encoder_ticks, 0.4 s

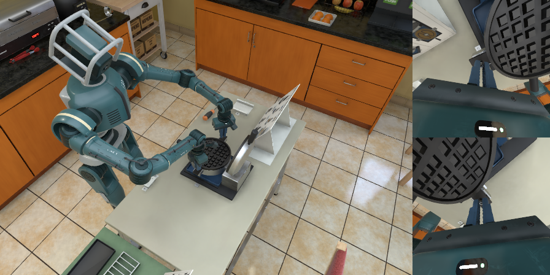R joints 78 11 -93 77 80 -82 -162, 486 -4 146, 0 0 -100, 76 -65 0, 8. L joints 62 35 -63 75 65 -94 162, 543 239 146, -1 1 -100, -79 -61 0, 8. Torso joints 486. Base. Camera 798 -869 1358, -20 65 -74, 95 31 1
2937,2176,992,2925,2957,1111,199,8,2750,2443,1336,2905,2790,975,3890,8,486,0,0,2048

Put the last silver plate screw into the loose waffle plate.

2928,2172,988,2918,2950,1119,198,0,2742,2437,1334,2893,2783,987,3885,0,486,0,0,2048
